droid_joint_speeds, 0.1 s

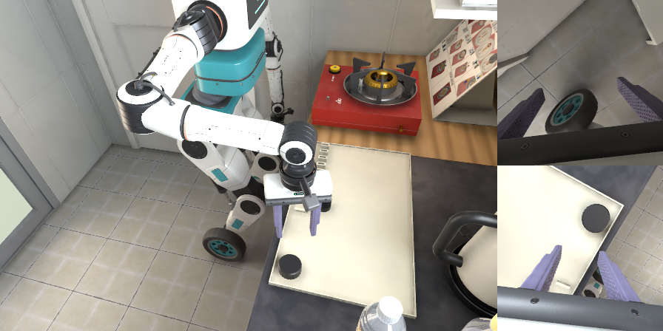R joints 106 89 -113 92 -90 83 -105, 375 -550 848, 0 0 -100, -95 -32 0, 64. L joints 6 19 -92 21 107 -7 47, 100 318 288, -2 -6 -100, 88 -48 1, 128. Torso joints 319. Base. Camera 463 -1016 1512, -27 67 -69, 95 30 -8

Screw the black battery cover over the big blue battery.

[-0.13, -0.05, 0.04, -0.64, 0.10, -0.11, -0.33, 0.50, 0.00, 0.00, 0.01, 0.00, 0.00, 0.00, -0.01, 0.00, 0.000, 0.000, 0.000, 0.00]
